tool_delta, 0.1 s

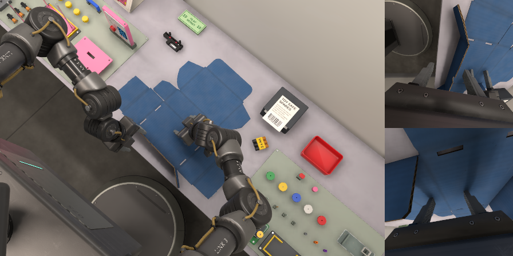R -38 1204 335, -37 84 39, -72 0 -70, 69. L -204 1130 263, 30 95 3, 68 -23 69, 70. Base. Camera 1222, -1 97 26, 100 1 0

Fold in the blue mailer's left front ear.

R504501514502501499501 L537462509510498498500 B500500500
